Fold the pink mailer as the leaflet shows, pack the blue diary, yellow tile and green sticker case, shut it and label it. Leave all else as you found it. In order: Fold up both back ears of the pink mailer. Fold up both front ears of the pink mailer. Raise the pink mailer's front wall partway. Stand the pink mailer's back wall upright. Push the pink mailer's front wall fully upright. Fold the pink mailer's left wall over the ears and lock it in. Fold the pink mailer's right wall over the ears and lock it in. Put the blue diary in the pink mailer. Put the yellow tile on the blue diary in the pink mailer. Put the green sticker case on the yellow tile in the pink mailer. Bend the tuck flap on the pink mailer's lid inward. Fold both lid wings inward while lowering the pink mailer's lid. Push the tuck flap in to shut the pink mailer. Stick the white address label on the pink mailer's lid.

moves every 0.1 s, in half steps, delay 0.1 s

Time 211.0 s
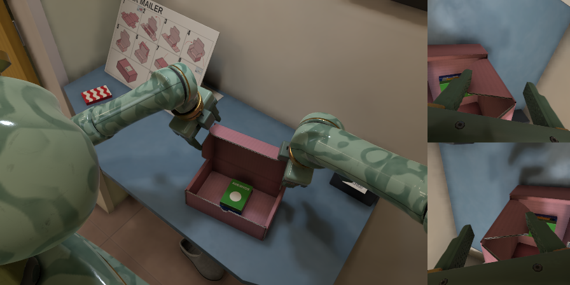C548 R547650368507590544471544415075e572578281 L498649395531590531553456573074e420639378

R492504502494486512495 L506502494486514498495
R486506506485472524489 L512504488472528495490
R484506507485466528500 L516506489468534495500
R484506507487468526484 L514506490470532497483
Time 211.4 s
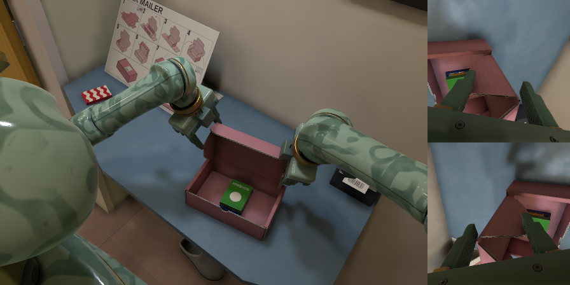C548 R545651368495592539477537410064e573581281 L500649394535592518560463571064e420639378

R488504502491482516500 L508504490482518497500
R488502496498494506492 L502504488494506498493
R488506488 L493506484
R489512478502500500497 L487512480500498500497e488518492
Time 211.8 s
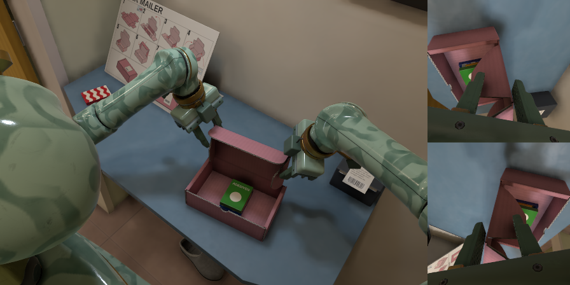C548 R542652368477592530487528405041e574587283 L502651391538592499570472566040e421640377

R489518474 L485520475
R489524472 L485524473
R489528474498500500497 L485526475500500500500
R491528476498500500500 L485528477500500500496
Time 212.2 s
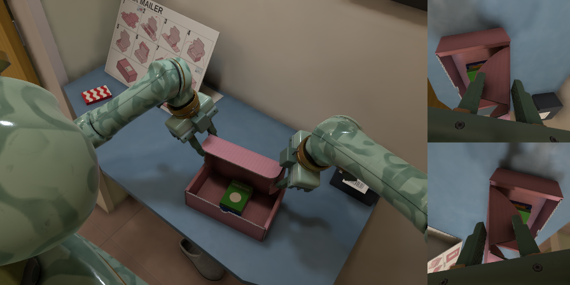C548 R540656363477592531487529405036e576588279 L498655386538592499569472566038e417645375

R493530478 L487530482
R493528480e504506492 L487530484
R495526482e504506492 L486528486
R496522486e504506492 L488524488
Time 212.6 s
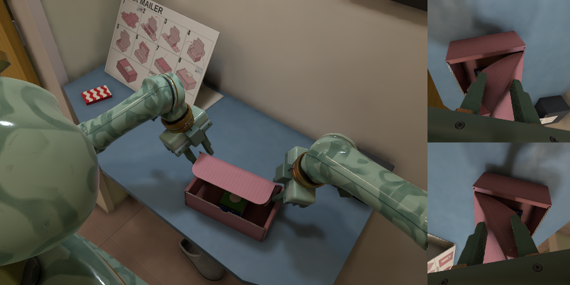C548 R539662358477592531487528405035e577590277 L496660383539592499569471566035e413648373

R498512490 L492516492
hold
hold
hold
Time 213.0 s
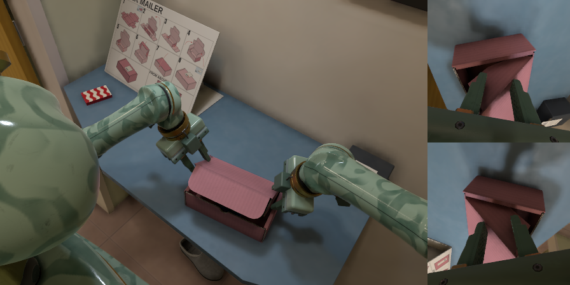C548 R539665356477593530487528405035e577590276 L494663381539592499569471566035e411651371

hold
R500500500502492498500 L488490508500500502515
R502500500504484494497 L476478509500498502500
R502500498506482492500 L472466485508488504500
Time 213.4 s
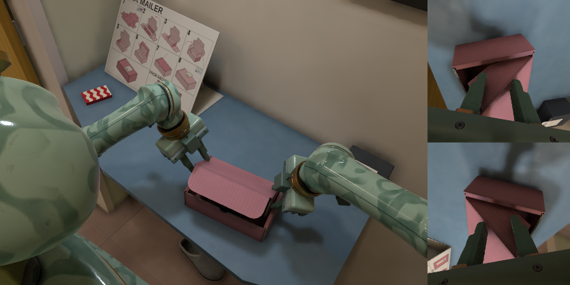C548 R539665356477592531490529405035e577591276 L493663381538592499570472566042e411650372

R502500498506480492500 L471460457516478507500e489464528
R504500496504480492500 L476458443518474509500e501450534
R504500496504482494500 L486460444516474509500e519434541
R502502498502490496500 L516476452516474509500e551434532
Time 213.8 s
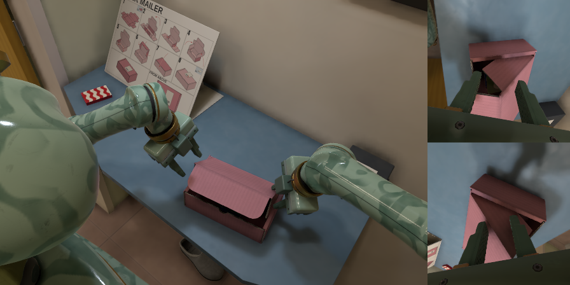C548 R539664356478592531506533406032e578592275 L487655374534593513561467572050e408642378

L547494460518474509500
L565500462518472509500e600426509
R502502498500500500500 L563504468516474507503e596428499
L540510489510486502500
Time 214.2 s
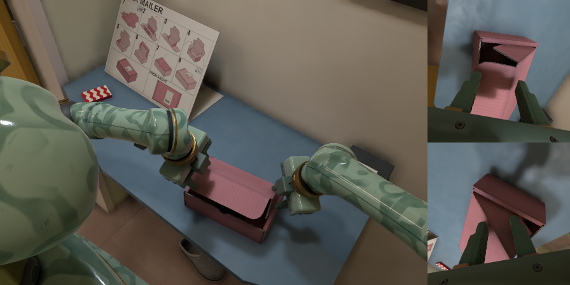C548 R540665356478592531511534407033e578592275 L496652365524592532547460579050e424627382

L520518511
R496500500 L511522518
L509522518500500500500
R498502498 L509524516500500500497
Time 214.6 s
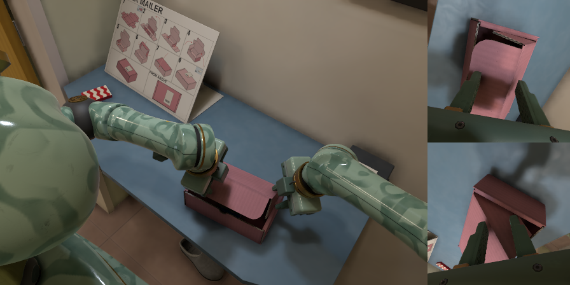C548 R540665356478592531511534407032e578592275 L502656366520591537543458580052e431626380

R498506496500500500503 L508524514500500500496
R494510492 L502526506
R492514490500500500504 L498526498
R492516490 L496526494500500498497e492530488
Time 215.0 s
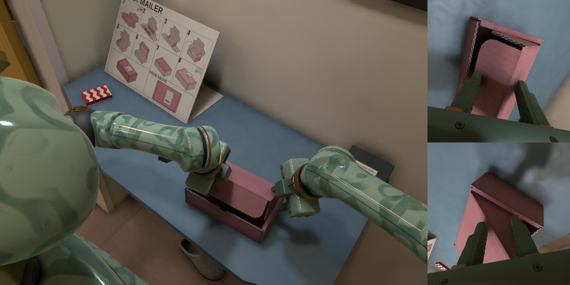C548 R539666355478592531511534407039e578593275 L503662368520591537543458580049e430632378

R494516492500500500504 L496528494
R492516492 L496526496500500500504
R492514492 L496524496
R492514494 L496522496
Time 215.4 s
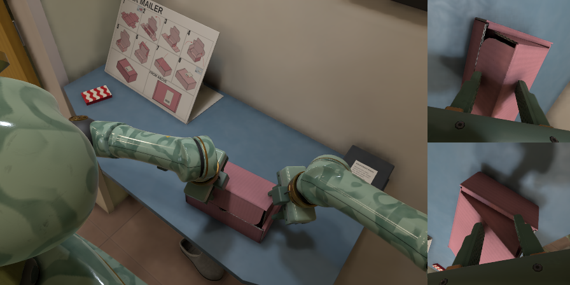C548 R538669353478592532510535407044e579594274 L503666367521590538542456579052e429636377

L498520496
hold
hold
hold
hold
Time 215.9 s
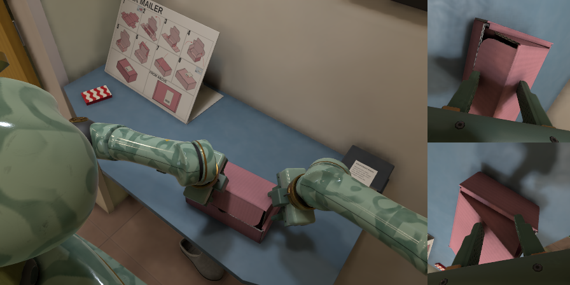C548 R538669353478592534510536407044e579595273 L503666367521589540542455579053e429636376

R500492500 L498512496
R508472508494498500492 L498508496
R525466541492508498500 L498506498
R532476571488520496485e470476563
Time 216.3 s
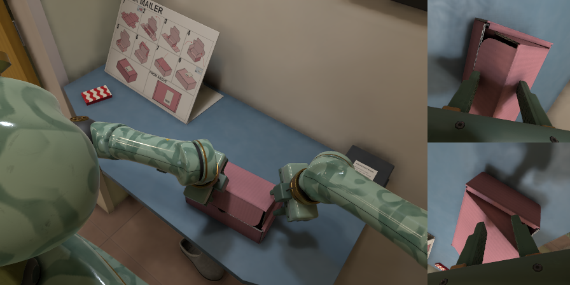C548 R539666355478592531509534406036e579593274 L503666367521590539543456579053e429636377

R517490585484534493500e451476590
R495496586480544491487e433472602
R465504577478548491500
R446512570478550491493
